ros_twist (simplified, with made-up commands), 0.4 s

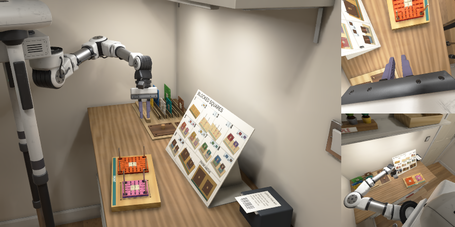R 565 -218 151, -13 -26 -96, -94 35 3, 18. Base. Camera -34 -1385 702, 49 78 -38, 85 -53 0

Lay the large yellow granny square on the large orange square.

twist: {linear: {x: 0.159, y: 0.234, z: 0.010}, angular: {x: 0.33, y: -0.11, z: 0.05}}
gripper: {position: 0.018}
cmd_vel: {linear: {x: 0.000, y: 0.000}, angular: {z: 0.000}}
